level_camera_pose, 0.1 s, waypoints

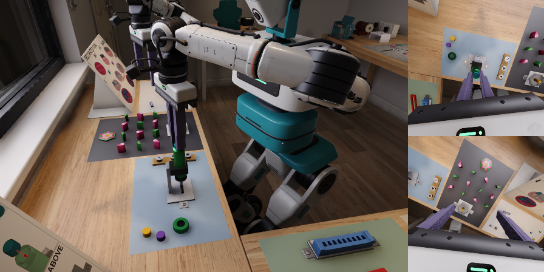R -206 325 908, 0 100 0, -50 0 86, 128. L -68 369 548, 0 100 0, -51 0 86, 20. Base. Camera 541, 0 54 84, 100 1 0
R449581477500600500450500586128 L483592387500600500449500586020 B500500500

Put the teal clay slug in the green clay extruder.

L483592387500600500449500586040
